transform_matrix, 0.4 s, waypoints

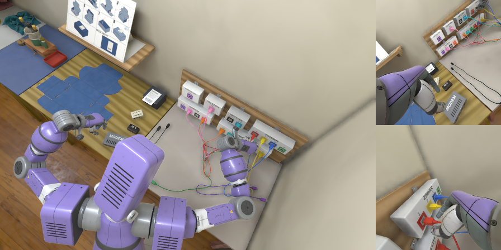R 551 -560 230, 71 -34 -62, -44 -90 0, 12, tips 15 28 124, 15 66 126, 7 44 74, -10 40 66. L 459 220 264, 0 -1 -100, -82 57 -1, 15, tips 15 -25 124, 15 -68 125, 6 -43 75, -10 -40 67. Base. Camera -22 -173 1251, 51 -3 -86, 11 -99 10
right matrix: 0.553 -0.439 0.709 0.551 -0.273 -0.899 -0.344 -0.560 0.788 -0.003 -0.616 0.230; gripper: 0.012; thumb: 0.015 0.028 0.124; index: 0.015 0.066 0.126; middle: 0.007 0.044 0.074; ring: -0.010 0.040 0.066
left matrix: -0.573 -0.820 0.001 0.459 -0.819 0.573 -0.007 0.220 0.005 -0.005 -1.000 0.264; gripper: 0.015; thumb: 0.015 -0.025 0.124; index: 0.015 -0.068 0.125; middle: 0.006 -0.043 0.075; ring: -0.010 -0.040 0.067
base: 0.000 0.000 0.000

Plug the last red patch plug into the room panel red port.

right matrix: 0.553 -0.439 0.708 0.552 -0.273 -0.899 -0.344 -0.560 0.787 -0.003 -0.617 0.229; gripper: 0.001; thumb: 0.015 0.034 0.124; index: 0.016 0.058 0.126; middle: 0.007 0.044 0.073
left gripper: 0.016; thumb: 0.015 -0.025 0.125; index: 0.016 -0.068 0.126; middle: 0.006 -0.043 0.074
